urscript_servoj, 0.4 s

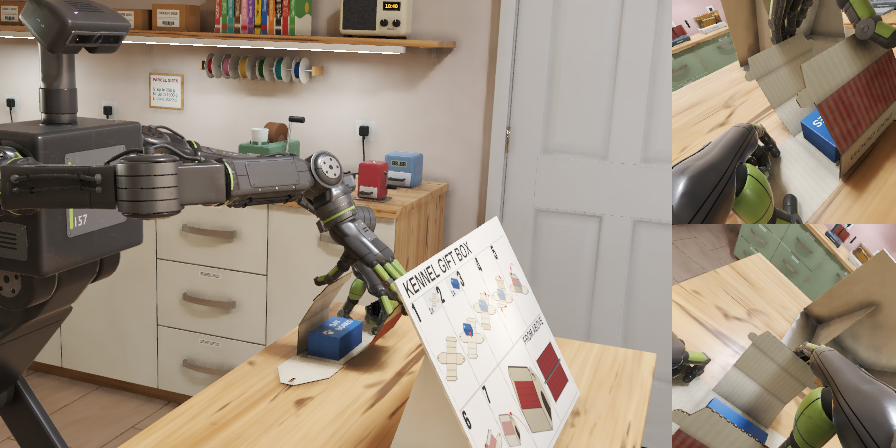R joints 96 1 -94 66 -112 75 -114, 584 71 103, -10 -1 -100, 99 4 -10, 96, tips 15 -37 105, 21 124 112, 4 124 114, -13 124 111, -29 120 90. L joints 71 56 -82 94 -92 41 -160, 531 196 0, -14 -35 -93, -94 35 1, 31, tips 16 -15 107, 16 -78 108, 6 -44 74, -10 -40 66, -21 -39 59. Torso joints 385. Base. Camera 1065 -1198 529, -38 90 -22, 92 40 3
servoj([1.6677, 0.0164, -1.6414, 1.1518, -1.9556, 1.3107, -1.9822]) # right
rq_move(0) # right
set_thumb([0.015, -0.037, 0.105]) # right
set_index([0.021, 0.124, 0.112]) # right
set_middle([0.004, 0.124, 0.114]) # right
set_ring([-0.013, 0.124, 0.111]) # right
set_little([-0.029, 0.120, 0.090]) # right
servoj([1.2305, 0.9838, -1.4380, 1.6371, -1.6006, 0.7174, -2.7962]) # left
rq_move(172) # left
set_thumb([0.016, -0.015, 0.107]) # left
set_index([0.016, -0.078, 0.108]) # left
set_middle([0.006, -0.044, 0.074]) # left
set_ring([-0.010, -0.040, 0.066]) # left
set_little([-0.021, -0.039, 0.059]) # left
set_torso([0.385])
set_base([0.000, 0.000, 0.0000])

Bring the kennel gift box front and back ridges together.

servoj([1.6990, 0.0819, -1.6737, 1.3877, -2.0580, 1.3241, -1.8039]) # right
set_thumb([0.015, -0.036, 0.106]) # right
set_index([0.021, 0.123, 0.114]) # right
set_middle([0.004, 0.106, 0.126]) # right
set_ring([-0.013, 0.105, 0.122]) # right
set_little([-0.028, 0.103, 0.103]) # right
servoj([1.2151, 0.9798, -1.4451, 1.6275, -1.6000, 0.7074, -2.8074]) # left
rq_move(169) # left
set_thumb([0.012, -0.014, 0.109]) # left
set_index([0.015, -0.081, 0.110]) # left
set_base([0.000, 0.000, -0.0001])
